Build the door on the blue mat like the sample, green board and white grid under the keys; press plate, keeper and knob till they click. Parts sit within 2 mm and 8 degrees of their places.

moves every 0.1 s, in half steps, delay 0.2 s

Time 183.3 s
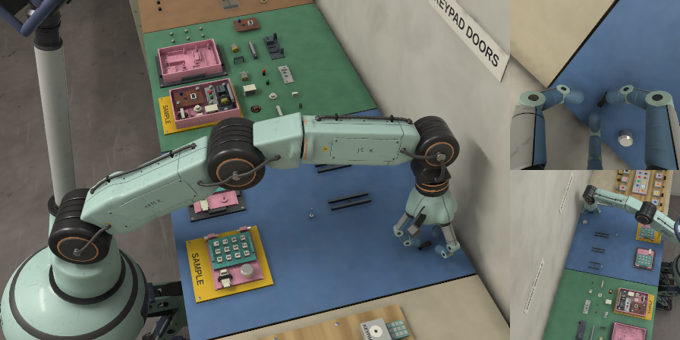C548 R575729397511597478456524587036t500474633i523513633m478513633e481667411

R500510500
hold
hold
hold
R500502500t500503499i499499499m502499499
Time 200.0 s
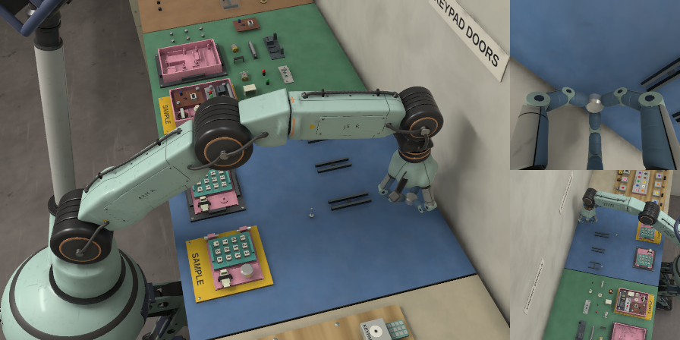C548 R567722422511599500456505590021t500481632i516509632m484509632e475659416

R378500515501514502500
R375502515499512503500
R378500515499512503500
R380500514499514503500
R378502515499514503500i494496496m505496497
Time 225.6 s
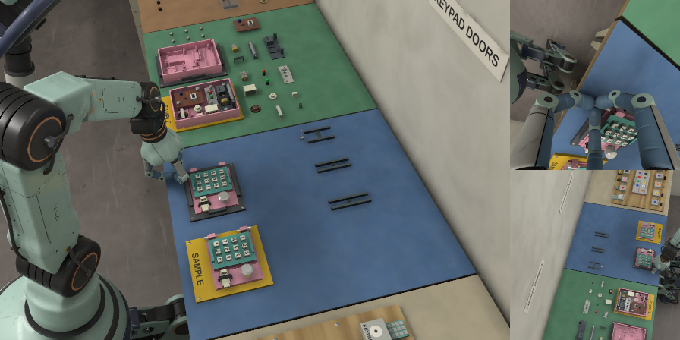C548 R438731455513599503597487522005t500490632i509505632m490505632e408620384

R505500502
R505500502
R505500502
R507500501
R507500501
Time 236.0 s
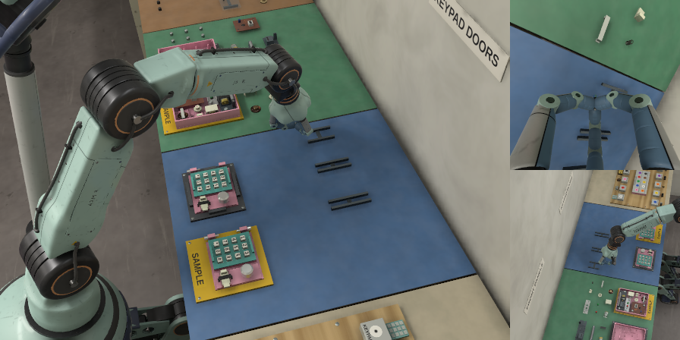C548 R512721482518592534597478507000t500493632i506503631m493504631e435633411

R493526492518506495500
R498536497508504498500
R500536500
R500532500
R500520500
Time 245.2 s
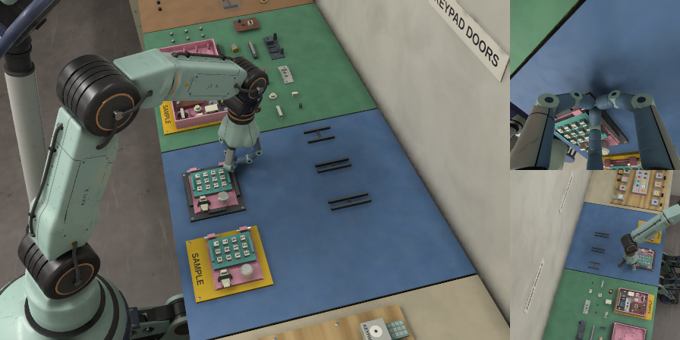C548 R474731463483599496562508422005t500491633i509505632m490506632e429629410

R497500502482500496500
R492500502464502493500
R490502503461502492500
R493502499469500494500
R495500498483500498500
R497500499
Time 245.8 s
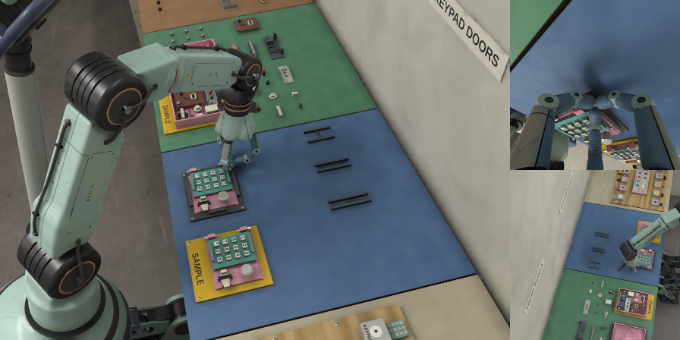C548 R473731462487597477561490422005t500491633i509505632m490506632e431632416

hold
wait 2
Rt500504497i496498497m505496496
Rt500501499i499499499m502499499
Rt500499500i501501500m499501500
Rt500497500i503502500m497502500
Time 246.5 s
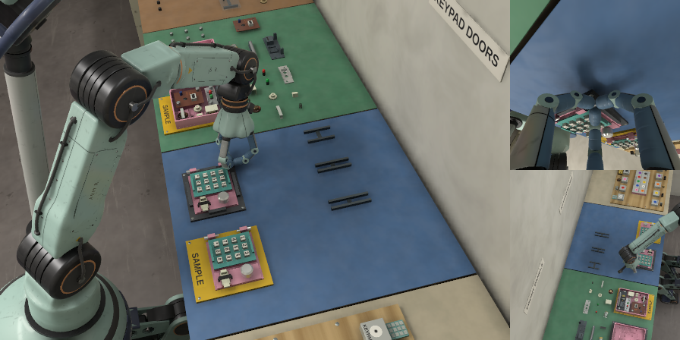C548 R472731462488595470561483423005t500491633i509505632m490506632e432633419

Rt500495500i504503500m495503500
Rt500493500i505503500m495503500
Rt500495500m498501500
Ri502501500
R499500498503498505500
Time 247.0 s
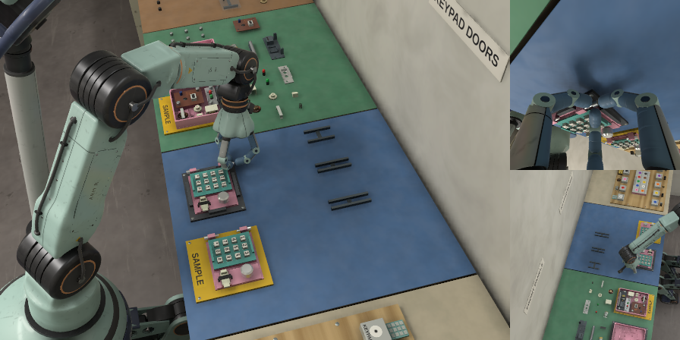C548 R472731462488595470561483423015t500485633i513508632m486509632e432633419

R498496497525496532500
R497492495545496555500
R495490496535498547500
R492494498515500526500
R486500499
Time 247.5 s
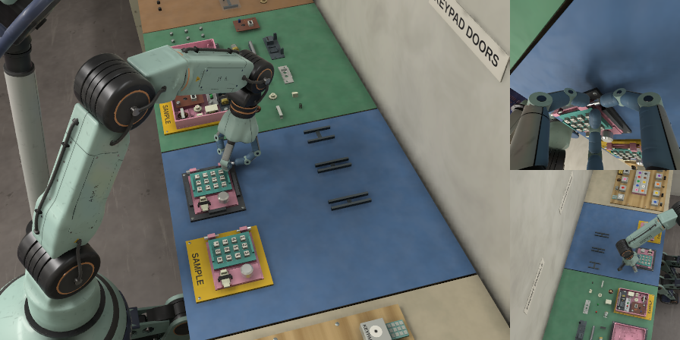C548 R471730462468594485563510423018t500483633i514509632m485509632e434634416

R485500497499500503500
R486500496
R490500499
R496500500
R497500499
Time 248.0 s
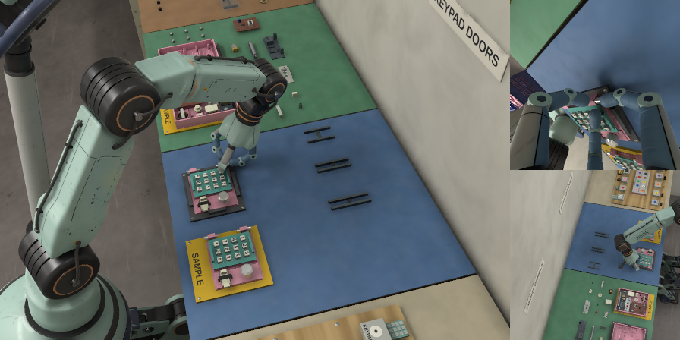C548 R467729461457590491562522424018t500483633i515509632m485509632e436634415

hold
Ri499499500
hold
hold
hold
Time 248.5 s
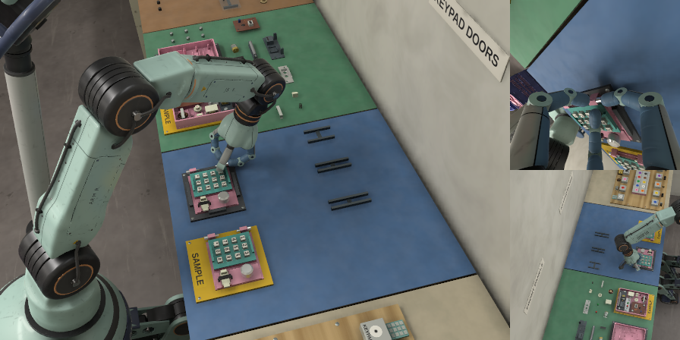C548 R467729461457590491562522424019t500483633i516509633m485509632e435634415

R505498502i498498499
R510492501i497498499
R507480501i499499500
R503472501i500501500
R500480500
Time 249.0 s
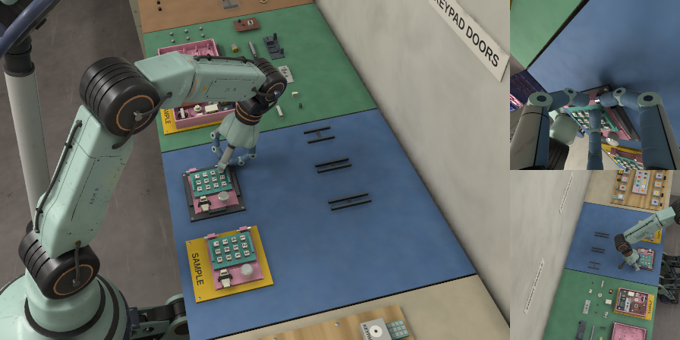C548 R468728461457590491562522424018t500483633i514508632m485509632e436634415

hold
hold
hold
R500488500t500488500i511506500m489506500
R500476500t500483505i521512511m479512511
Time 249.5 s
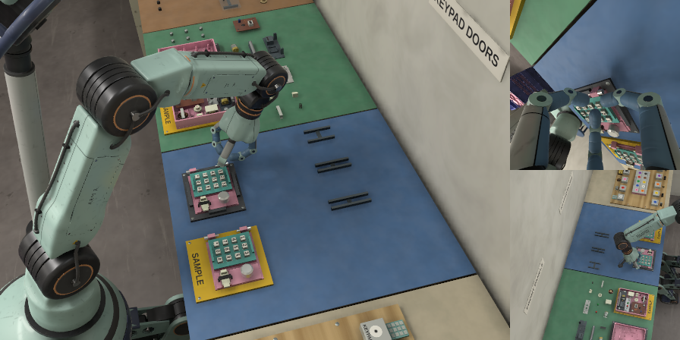C548 R468724461457590491562522424018t500483633i514509632m485509632e435633414

R498460497501500497500t500474512i529516514m471516514
R495446491502500495500t500475512i523513511m478513511
R488434479505500484500i513507504
R481430465506500474500
R472434454507500464500t500498500
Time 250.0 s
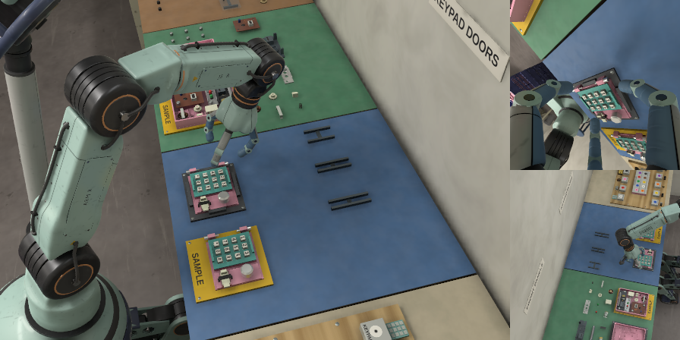C548 R467714460461592492562520425083t500452645i543525646m457525646e431631411

R470444450507500459500t500499500
R474460453506500462500
R480476461506500469500
R487490477504500482500
R493498488502500492500
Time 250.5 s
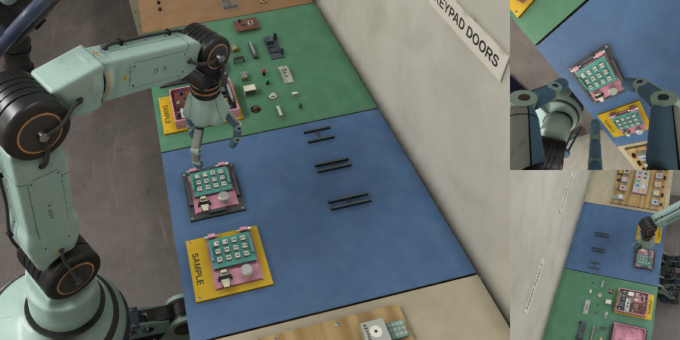C548 R462700448493600499567503425089t500447646i546526646m455526646e408620390

R498500497501500497500
hold
hold
hold
hold
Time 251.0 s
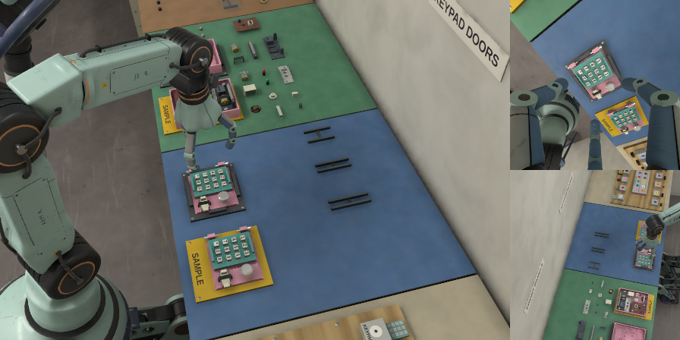C548 R460699446500600500567500425089t500447647i546526646m455526646e402619383

hold
hold
hold
hold
hold
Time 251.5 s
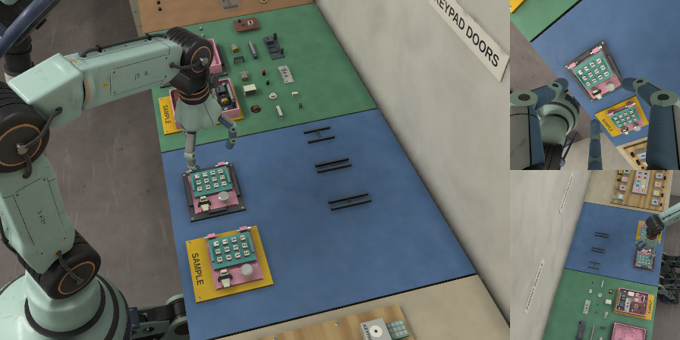C548 R460699446500600500567500425089t500447647i546526646m455526646e402619383

hold
hold
hold
hold
hold
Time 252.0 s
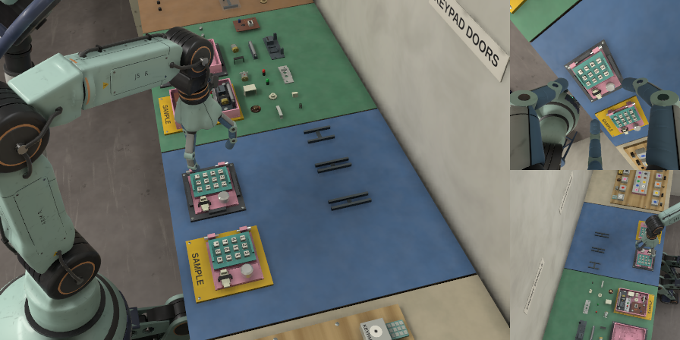C548 R460699446500600500567500425089t500447647i546526646m455526646e402619383

done
